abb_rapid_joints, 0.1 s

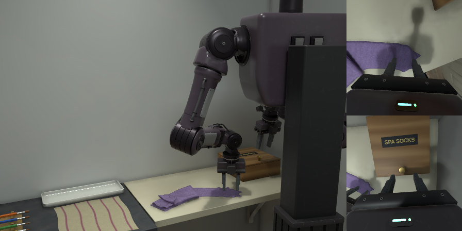R joints -8 3 -15 110 -10 -88 11, 440 -117 156, 23 6 -97, 25 -97 0, 50. L joints -7 22 -35 100 -47 -72 67, 300 89 29, 5 -3 -100, -29 -96 1, 42. Torso joints 901. Base. Camera -960 555 601, 96 -17 -20, -18 -98 -1
T_ROB_R: MoveAbsJ [-7.6,2.5,-14.7,110.4,-10.2,-88.4,10.5], vmax, fine, tool0;
T_ROB_R: g_MoveTo 49.9;
T_ROB_L: MoveAbsJ [-7.4,22.1,-34.6,100.3,-46.6,-72.1,67.2], vmax, fine, tool0;
T_ROB_L: g_MoveTo 42.2;
Set_torso [901.1];
Set_base [0.0,0.0,0.0];

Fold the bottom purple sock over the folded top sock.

T_ROB_R: MoveAbsJ [-7.7,2.5,-14.7,110.5,-10.3,-88.3,10.5], vmax, fine, tool0;
T_ROB_L: MoveAbsJ [-5.7,23.5,-37.7,97.8,-43.1,-69.9,66.3], vmax, fine, tool0;
Set_base [0.0,0.1,0.0];
